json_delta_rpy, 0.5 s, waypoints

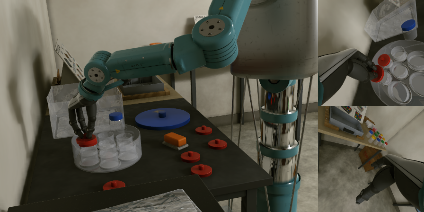R 357 -466 942, 0 0 -100, 100 0 0, 96, tips 15 -12 123, 21 106 124, 4 106 125. L 365 577 898, 0 0 -100, -100 3 0, 5, tips 15 -36 124, 24 -55 125, 7 -57 126. Base. Camera -342 1220 1262, 55 -78 -31, -83 -56 -6

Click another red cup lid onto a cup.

{"right": {"position": {"x": 0.0, "y": -0.1, "z": -0.1}}, "left": {"position": {"x": -1.7, "y": 0.0, "z": -15.3}, "rotation": {"roll": 0.0, "pitch": -0.2, "yaw": 0.0}, "grip": 0.00, "thumb": {"thumb_x": 0.9, "thumb_y": -9.7, "thumb_z": -2.8}, "index": {"index_x": -1.3, "index_y": 4.9, "index_z": -1.8}, "middle": {"middle_x": -0.2, "middle_y": 4.3, "middle_z": -1.8}}}
